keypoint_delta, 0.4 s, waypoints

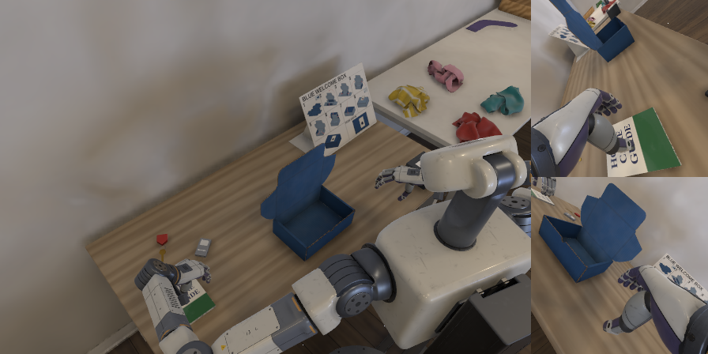R 456 1036 934, -32 94 14, -87 -34 37, 80, tips 15 0 124, 22 94 126, 4 94 126, -13 95 121, -27 92 108. L -208 1112 592, 2 100 2, -68 3 -73, 65, tips 15 -6 125, 21 -87 127, 4 -85 127, -12 -86 122, -28 -87 110. Base. Camera 1169, 0 72 70, 100 -1 0

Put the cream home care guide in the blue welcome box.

R500500500496499502504502498t501500500i501500500m500500500r500500500l499503499 L475511491468501490532500510t499537486i500463485m500462487r500461487l499466479 B500500500
